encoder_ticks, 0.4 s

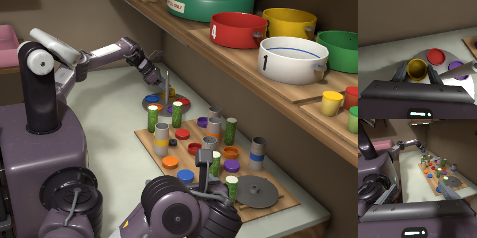R joints 88 119 -41 116 -76 87 -122, 254 -320 328, 21 91 -36, 98 -22 0, 110. L joints 102 61 -113 37 -46 40 -115, 658 603 44, 67 -23 -71, -33 -94 0, 53. Torso joints 529. Base. Camera -41 -868 827, 40 77 -50, 90 -43 5
3044,3404,1581,3367,1183,3043,657,110,3209,2744,767,2469,1523,2502,740,53,529,0,0,2048

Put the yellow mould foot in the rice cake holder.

3045,3403,1580,3367,1183,3042,658,110,3188,2748,778,2475,1540,2497,746,44,529,0,0,2048
